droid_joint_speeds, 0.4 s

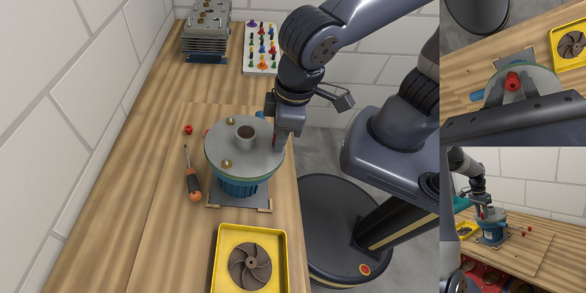R joints -52 26 84 0 70 29, 328 350 210, 0 1 -100, -39 92 0, 35. Torso joints 518. Base. Camera 262 693 596, 33 -52 -78, -85 -53 0

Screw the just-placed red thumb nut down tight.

[0.01, 0.00, -0.01, 0.00, 0.01, -2.26, 0.68, 0.000, 0.000, 0.000, 0.000]
